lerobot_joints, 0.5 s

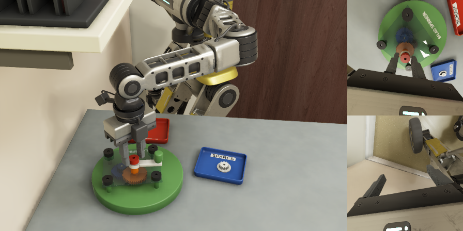R joints -42 9 -1 83 9 -41 0, 42 -271 459, 0 0 -100, 0 100 0, 110. L joints 116 70 -121 74 -80 86 105, 447 509 948, 0 0 -100, -97 -23 0, 33. Torso joints 377. Base. Camera 660 1136 1532, -37 -73 -58, -89 45 0
{"right_j1.pos": -41.9, "right_j2.pos": 9.2, "right_j3.pos": -1.3, "right_j4.pos": 82.8, "right_j5.pos": 9.3, "right_j6.pos": -40.9, "right_j7.pos": 0.1, "right_grip.pos": 100, "left_j1.pos": 115.6, "left_j2.pos": 70.3, "left_j3.pos": -120.6, "left_j4.pos": 74.3, "left_j5.pos": -80.2, "left_j6.pos": 86.4, "left_j7.pos": 104.6, "left_grip.pos": 30, "t1.pos": 377.0, "forward.pos": 0.0, "left.pos": 0.0, "turn_left.pos": 0.0}

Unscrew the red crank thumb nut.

{"right_j1.pos": -41.8, "right_j2.pos": 9.2, "right_j3.pos": -1.3, "right_j4.pos": 82.7, "right_j5.pos": 9.3, "right_j6.pos": -40.8, "right_j7.pos": 0.1, "right_grip.pos": 100, "left_j1.pos": 113.3, "left_j2.pos": 70.9, "left_j3.pos": -117.4, "left_j4.pos": 74.5, "left_j5.pos": -81.5, "left_j6.pos": 87.0, "left_j7.pos": 38.6, "left_grip.pos": 30, "t1.pos": 377.4, "forward.pos": 0.0, "left.pos": 0.0, "turn_left.pos": 0.0}
